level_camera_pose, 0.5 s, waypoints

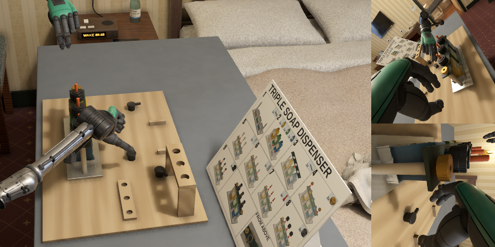R -129 820 1110, 55 76 36, -54 0 84, 66, tips 15 8 124, 24 88 125, 6 90 125, -10 41 66, -21 39 59. L -327 700 1417, 18 96 -23, -37 28 89, 20, tips 15 -29 125, 24 -64 125, 6 -64 126, -10 -40 66, -21 -39 59. Base. Camera 902, 2 56 82, 100 -4 0
R468705527555576536446500584066t500500500i500500500m500500500r500500500l500500500 L418675604518596477463528589020t500500500i500500500m500500500r500500500l500500500 B500500500

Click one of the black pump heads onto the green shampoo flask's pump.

R469707529543590504494498600042t500510500i500486500m500485500l500500499 L418675604518596477463528588020l499500499
